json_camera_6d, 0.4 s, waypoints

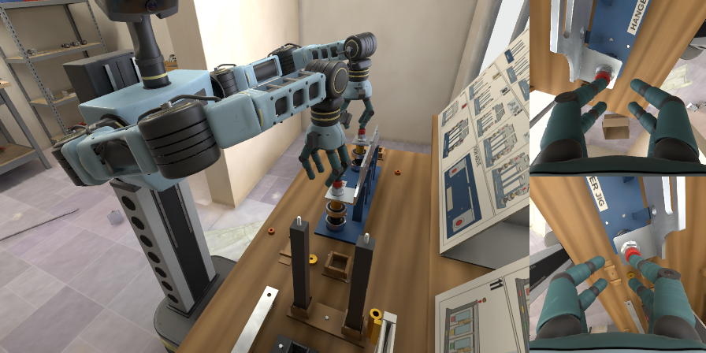R 142 -5 655, 11 83 54, 68 33 -65, 31, tips 18 -24 131, 19 23 134, -19 23 131, -19 -24 131. L 285 -174 886, 10 83 54, -99 2 15, 30, tips 19 24 131, 19 -22 133, -19 -24 131, -19 23 131. Base. Camera 543, -10 -83 -55
{"right": {"position": [0.142, -0.005, 0.655], "rotation": [0.721, -0.445, 0.531, 0.683, 0.331, -0.651], "gripper": 0.031, "thumb": [0.018, -0.024, 0.131], "index": [0.019, 0.023, 0.134], "middle": [-0.019, 0.023, 0.131], "ring": [-0.019, -0.024, 0.131]}, "left": {"position": [0.285, -0.174, 0.886], "rotation": [-0.118, 0.550, -0.827, -0.988, 0.021, 0.154], "gripper": 0.030, "thumb": [0.019, 0.024, 0.131], "index": [0.019, -0.022, 0.133], "middle": [-0.019, -0.024, 0.131], "ring": [-0.019, 0.023, 0.131]}, "base": [0.000, 0.000, 0.000]}

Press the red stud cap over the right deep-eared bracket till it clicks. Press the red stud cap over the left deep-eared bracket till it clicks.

{"right": {"position": [0.155, 0.000, 0.642], "rotation": [0.722, -0.438, 0.536, 0.685, 0.343, -0.642], "gripper": 0.033, "thumb": [0.018, -0.025, 0.131], "index": [0.019, 0.025, 0.132], "middle": [-0.019, 0.024, 0.131], "ring": [-0.019, -0.024, 0.131]}, "left": {"position": [0.304, -0.177, 0.881], "rotation": [-0.118, 0.556, -0.823, -0.989, 0.010, 0.149], "gripper": 0.032, "thumb": [0.019, 0.025, 0.131], "index": [0.019, -0.024, 0.131], "middle": [-0.019, -0.023, 0.131], "ring": [-0.019, 0.024, 0.131]}, "base": [0.000, 0.000, 0.000]}
